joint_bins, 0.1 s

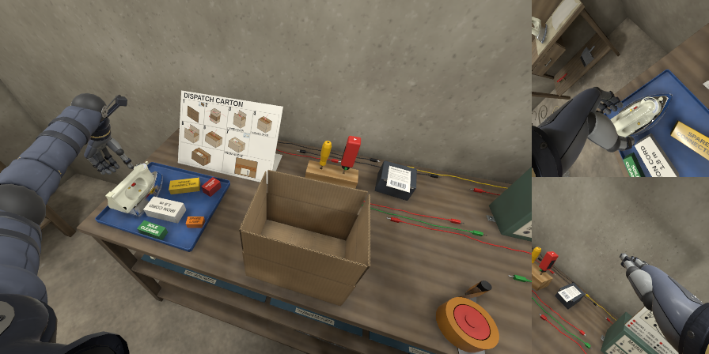R joints 28 101 -26 111 90 -20 11, 548 -429 426, 52 11 -85, 83 18 53, 30, tips 56 104 74, 27 144 97, 4 153 102, -18 145 97, -40 123 85. L joints 51 57 -33 53 44 -90 72, 535 631 173, -1 -34 -94, -3 -94 34, 62, tips 15 -9 125, 21 -86 126, 4 -85 125, -13 -86 121, -27 -85 110. Torso joints 781. Base. Head 16 46. Camera 127 23 694, 67 20 -71, 28 -96 0

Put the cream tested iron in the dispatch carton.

128 128 128 128 128 128 128 79 128 128 128 128 128 128 128 128 128 128 128 128 128 128 128 127 128 128 129 129 128 127 164 128 128 128 128 128 128 128 128 128 128 128 128 128 128 128 128 128 128 128 128 128
